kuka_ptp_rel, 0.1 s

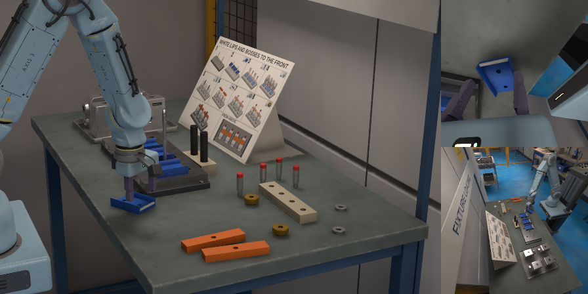R joints 14 25 22 137 -33 25 -97, 397 23 46, 0 -1 -100, -86 -52 0, 69. Torso joints 522. Base. Camera -53 -1456 707, 39 86 -33, 91 -41 0

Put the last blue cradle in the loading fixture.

PTP_REL {A1 -1.06, A2 0.91, A3 -1.19, A4 0.13, A5 -0.69, A6 -1.29, A7 1.32}
